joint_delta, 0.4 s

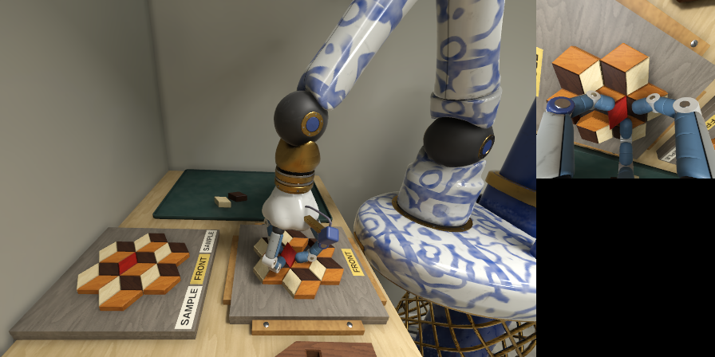R joints -26 22 -6 125 4 33 20, 405 131 29, 0 0 -100, 100 -5 0, 28, tips 0 -25 133, 16 9 130, -20 12 133. Torso joints 511. Base. Camera 462 467 338, -5 -91 -41, -100 3 5

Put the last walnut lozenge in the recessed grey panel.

R500500500500500500500515t500495500i509505502m494503499 B500500500
